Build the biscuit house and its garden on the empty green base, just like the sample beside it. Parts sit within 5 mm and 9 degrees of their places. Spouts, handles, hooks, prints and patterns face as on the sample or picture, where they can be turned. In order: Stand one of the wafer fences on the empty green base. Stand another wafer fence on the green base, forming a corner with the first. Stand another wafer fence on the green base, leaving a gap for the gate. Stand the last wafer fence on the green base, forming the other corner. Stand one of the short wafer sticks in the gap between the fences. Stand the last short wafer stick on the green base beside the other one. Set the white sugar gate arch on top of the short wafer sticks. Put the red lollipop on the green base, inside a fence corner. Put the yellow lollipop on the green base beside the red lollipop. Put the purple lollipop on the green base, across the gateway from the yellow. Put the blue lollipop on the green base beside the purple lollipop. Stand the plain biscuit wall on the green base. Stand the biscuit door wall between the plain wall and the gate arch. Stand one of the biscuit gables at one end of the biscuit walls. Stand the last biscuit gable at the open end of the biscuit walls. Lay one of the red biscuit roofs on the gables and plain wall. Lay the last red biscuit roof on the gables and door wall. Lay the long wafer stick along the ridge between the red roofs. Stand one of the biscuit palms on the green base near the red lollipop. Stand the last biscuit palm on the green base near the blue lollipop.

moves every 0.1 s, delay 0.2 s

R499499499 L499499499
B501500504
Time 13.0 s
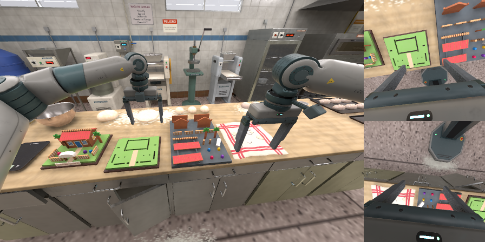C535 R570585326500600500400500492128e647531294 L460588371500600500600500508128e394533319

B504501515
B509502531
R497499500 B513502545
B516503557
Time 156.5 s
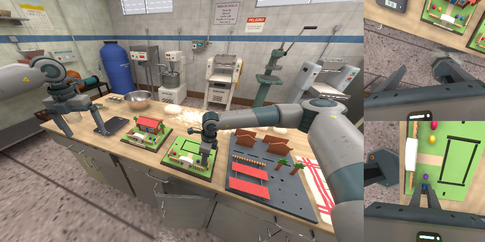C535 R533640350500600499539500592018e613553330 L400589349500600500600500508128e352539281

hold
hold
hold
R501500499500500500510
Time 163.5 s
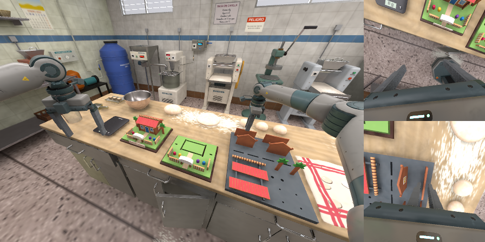C535 R610625403500600500538500592024e628551320 L400588349500600500600500508128e352539281

hold
hold
R500498499500500500476
hold
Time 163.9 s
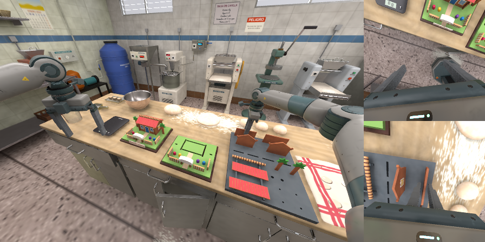C535 R610633403500600500538500592024e628554320 L400588349500600500600500508128e352539281

hold
hold
hold
hold
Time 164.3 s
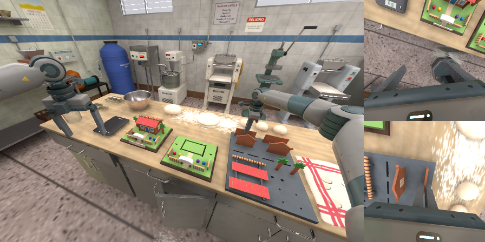C535 R610633403500600500538500592006e628554320 L400588349500600500600500508128e352539281

R500494499
R500488499
R499478499
R498469498
R493457497
R486448496
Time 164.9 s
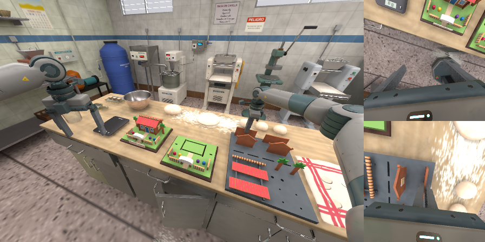C535 R610630403500600500538500592006e628553320 L400588349500600500600500508128e352539281

R472447494
R460452492
R447463489
R440475488e482484510
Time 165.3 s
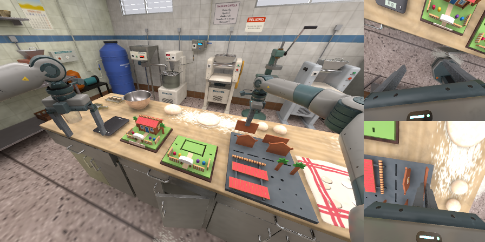C535 R606614402500600500538500592006e627546319 L400588349500600500600500508128e352539281

R435487487e479487512
R433496487e476493515
R432504486e475499516
R432510486
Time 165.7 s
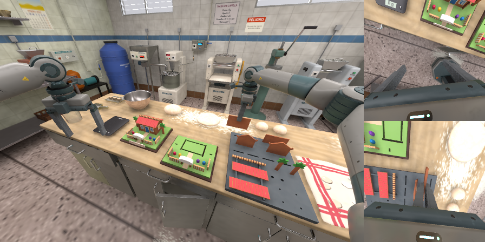C535 R590605400500600500538500592006e623540322 L400588349500600500600500508128e352539281

R434515487
R435518487
R436521487
R436523487
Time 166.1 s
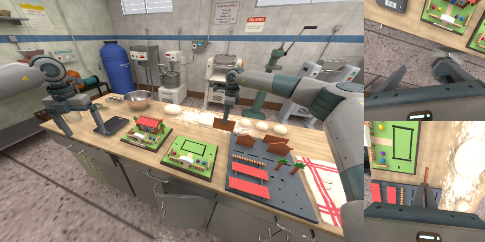C535 R564607395501600500538500592006e615539327 L400588349500600500600500508128e352539281

R438525488
R442526489e462512517
R450526490e466512514
R461524491e470511512
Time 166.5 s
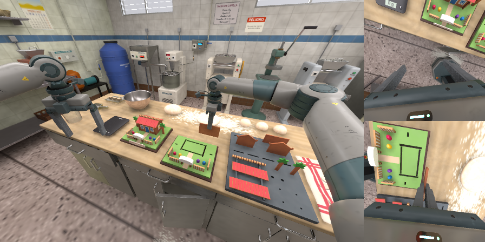C535 R545614392501600500538500592006e604543333 L400588349500600500600500508128e352539281

R474519494
R486514496
R494508497
hold
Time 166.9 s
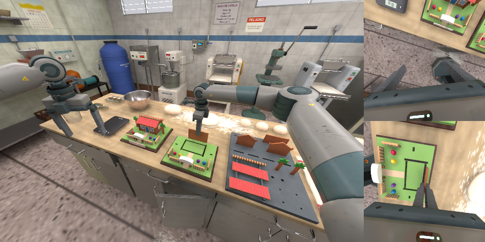C535 R527624389501600500538500593006e594546337 L400588349500600500600500508128e352539281

hold
hold
hold
hold
R502499500
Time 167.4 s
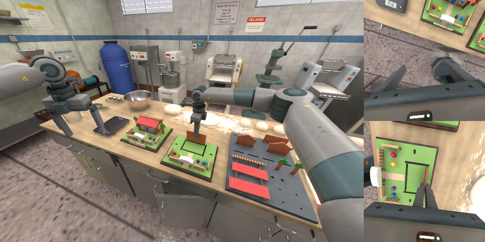C535 R525626389500600500538500592006e593547338 L400588349500600500600500508128e352539281

R503499500
hold
hold
hold
hold
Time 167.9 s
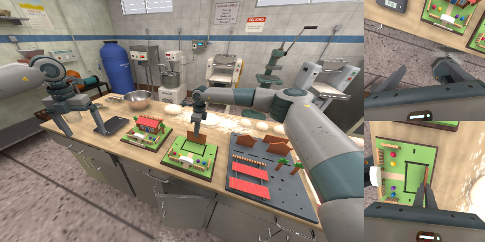C535 R526626389500600500538500592006e593547338 L400588349500600500600500508128e352539281

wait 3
R501500499
R501502499501501500500
R501504499
R501505499501500499500
R501505499
R500505499
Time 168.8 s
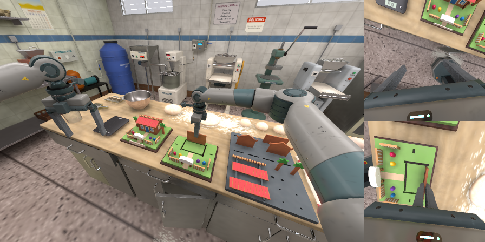C535 R526627389500600500539500592006e593548338 L400588349500600500600500508128e352539281

R501505499
R501506499
R501506499
R501506499
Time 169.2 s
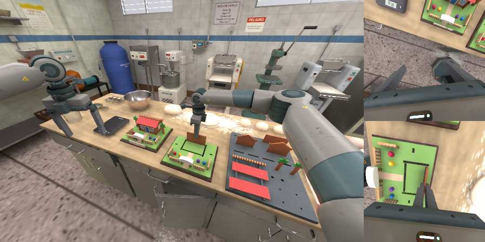C535 R526629389501600501538499592006e593549338 L400588349500600500600500508128e352539281

R501504499
hold
hold
hold
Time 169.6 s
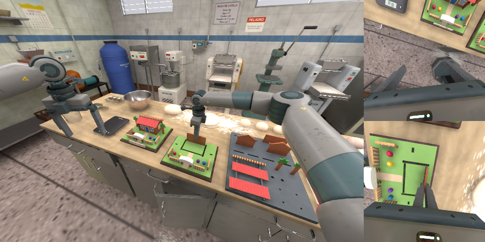C535 R526631389501600501538499592006e593550338 L400588349500600500600500508128e352539281

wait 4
R501500499500500500511
hold
hold
hold
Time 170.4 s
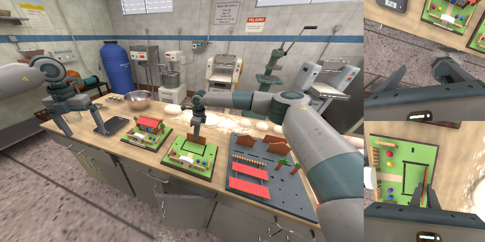C535 R526631389501600501538499592017e593550338 L400588349500600500600500508128e352539281

R501499498
hold
hold
hold
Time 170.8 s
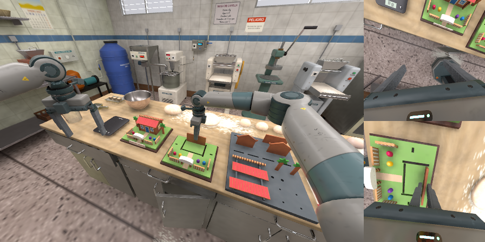C535 R526632389501600501538499592017e593550338 L400588349500600500600500508128e352539281

hold
hold
hold
hold
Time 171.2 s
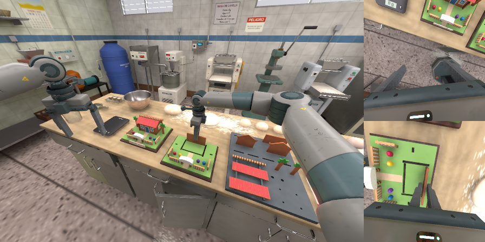C535 R526632389501600501538499592017e593550338 L400588349500600500600500508128e352539281

hold
R501493499
R501485499
R502473499500501500500
R504464498500502500500
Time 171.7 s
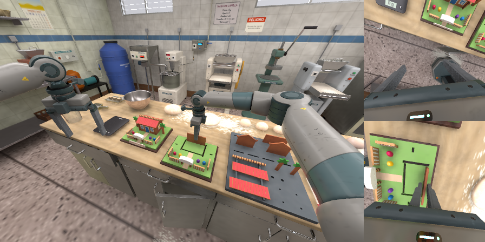C535 R526631389501600501538499592017e593550338 L400588349500600500600500508128e352539281

R510459498500507500500
R518458498500512500500
R526463498500518501500
R531470498500522501500
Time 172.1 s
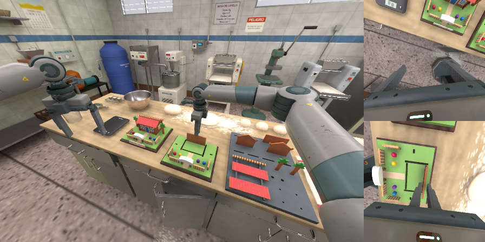C535 R527621389501600501541499591017e594544337 L400588349500600500600500508128e352539281

R534478498500524500500
R535483498500524500500
R535487499500524500500
R535490499500525500500e520492489
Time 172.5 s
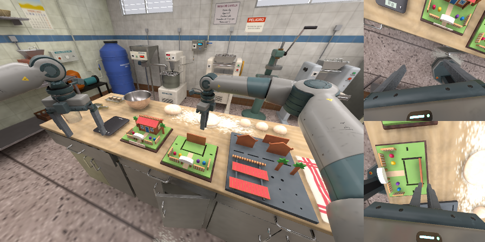C535 R536610388500600501561499579017e602539333 L400588349500600500600500508128e352539281

R535492498500525500500e519495490
R535494498500525500500e520497489
R535495498500524500500e520500489
R535496498500524500507e518500490
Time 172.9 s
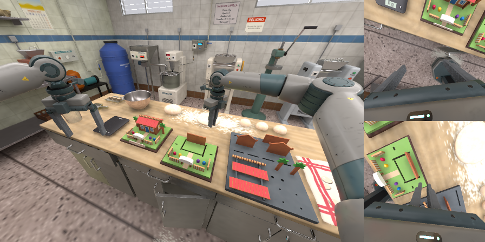C535 R546607388500600501579499561017e610536329 L400588349500600500600500508128e352539281

R534498498500524500500e518500489
R535499499500525500500
R534500499500525500500
R535500499500525500500
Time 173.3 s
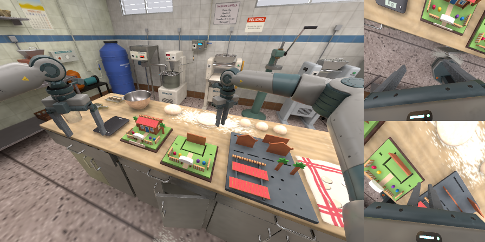C535 R559605388500600501594499533024e617536325 L400588349500600500600500508128e352539281

R535500498500524500500
R535500498500524500500
R534501498500524500500
R534502498500524500500
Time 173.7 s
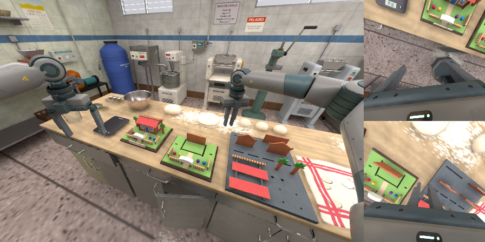C535 R571605388500600500600500504024e624536320 L400588349500600500600500508128e352539281

R534503498500524500500
R534503498500525500500
R534504499500525500500
R535504499500525500500e511500490
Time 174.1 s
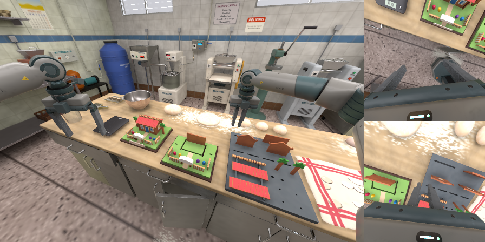C535 R582606388500600500597500476024e630537316 L400588349500600500600500508128e352539281

R535505499500524500500e511502490
R534504498500524500500e510502491
R534505498500524500500
R534505499500524500500
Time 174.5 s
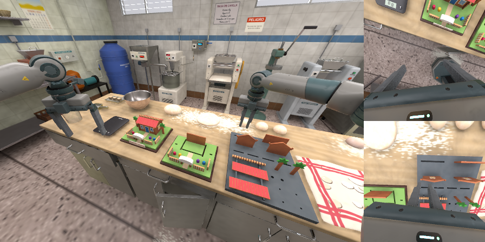C535 R594608388500600500586500448024e634538312 L400588349500600500600500508128e352539281

R534505499500525500500
R534506498500525499500
R534506498500525499500
R534507498500524499500
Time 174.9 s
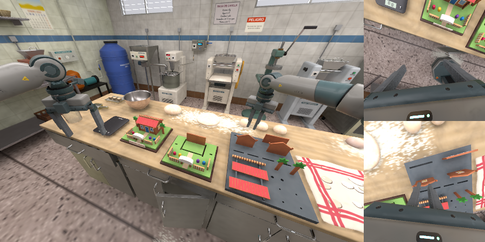C535 R605610387499600500568500426024e638539308 L400588349500600500600500508128e352539281

R534507499501524500500
R534508499501524500500
R534507499500525500500
R534507498500524500500
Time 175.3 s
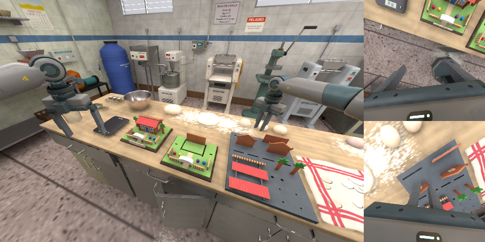C535 R617612387500600500543500410024e642541305 L400588349500600500600500508128e352539281

R534508498500524500500
R534509498500524500500
R533509498500525499500
R533509498500525499500e500503501
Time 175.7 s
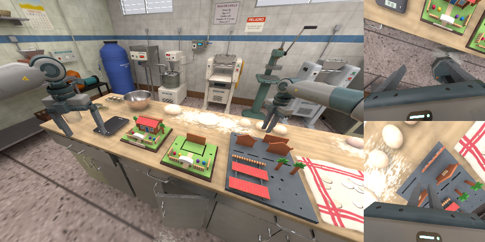C535 R627615387500600500519500402024e644543303 L400588349500600500600500508128e352539281

R533510499500524499500e499503501
R532510499500523500500
R529510499500520500500
R524509498500517500500
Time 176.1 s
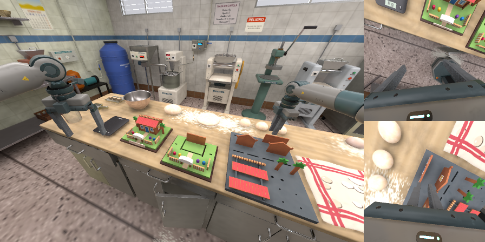C535 R640619387500600500487500401024e645545302 L400588349500600500600500508128e352539281

R517508498501513499500
R511506498501509499500
hold
R502501499
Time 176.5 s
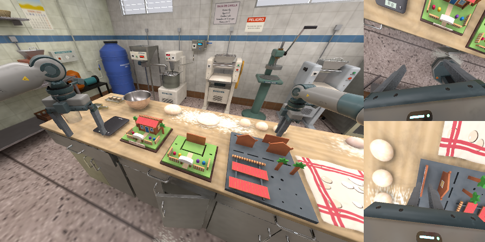C535 R648622387499600500467499405024e645547301 L400588349500600500600500508128e352539281

hold
R499499499500500500500
hold
hold
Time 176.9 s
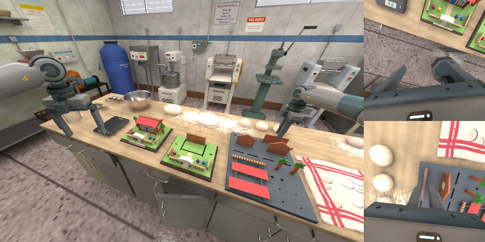C535 R650624387500600500462500408024e646547301 L400588349500600500600500508128e352539281

hold
hold
R498497499
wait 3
R499499498
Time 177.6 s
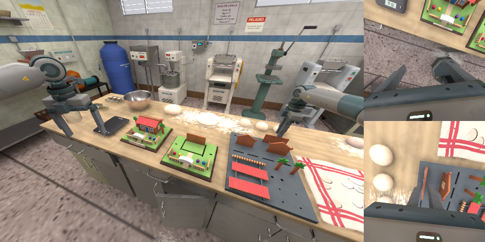C535 R650624387500600500462500408024e645547301 L400588349500600500600500508128e352539281

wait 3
R500503499
R500509499
R500516499
R499520499
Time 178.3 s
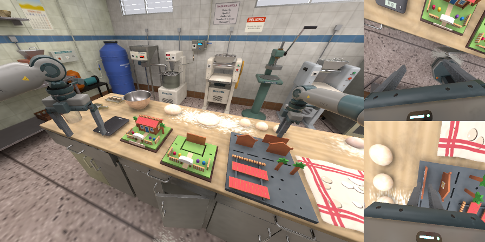C535 R650624387500600500462500408024e646547301 L400588349500600500600500508128e352539281

R499519499
R499514499
hold
hold
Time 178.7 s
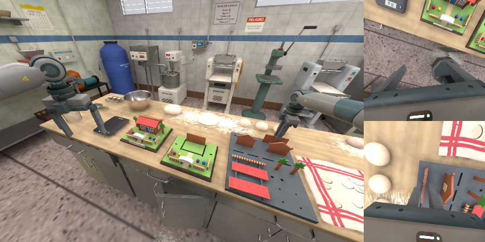C535 R650629387500600500462500408024e645550302 L400588349500600500600500508128e352539281

hold
R500499498500500500476
hold
hold
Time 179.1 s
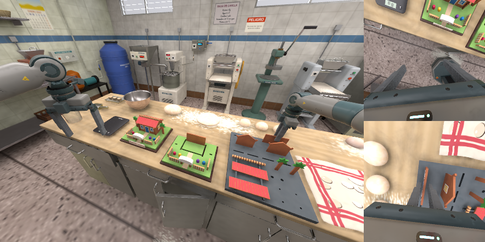C535 R650632387500600500462500408024e645551302 L400588349500600500600500508128e352539281

R499499499
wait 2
R499494499
R499488499
R499478499
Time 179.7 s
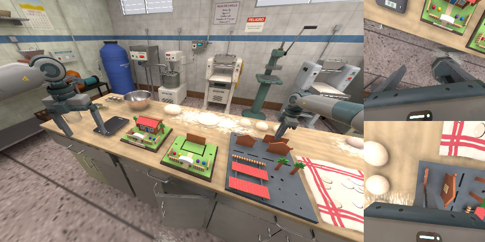C535 R650632387500600500462500408006e645551302 L400588349500600500600500508128e352539281

R497470498500498500500
R490461497500494500500
R482455496500488500500
R474455495500483500500
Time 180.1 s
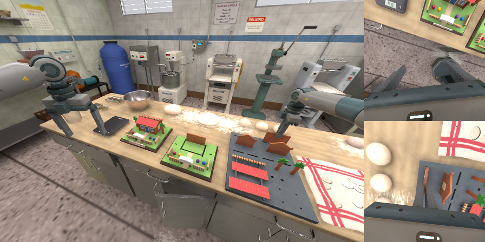C535 R649625387500600500463500407006e645549301 L400588349500600500600500508128e352539281

R468460494500479500500e497481501
R465467494500477500500
R464472494500476500500
R464477494499476500500
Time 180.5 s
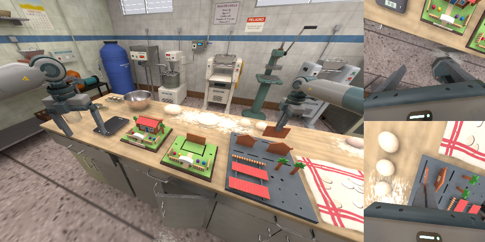C535 R641611386500600501482501402006e646543300 L400588349500600500600500508128e352539281

R464480494499476500500
R464483494500476500500
R464485494500476501500
R464486494500476501500
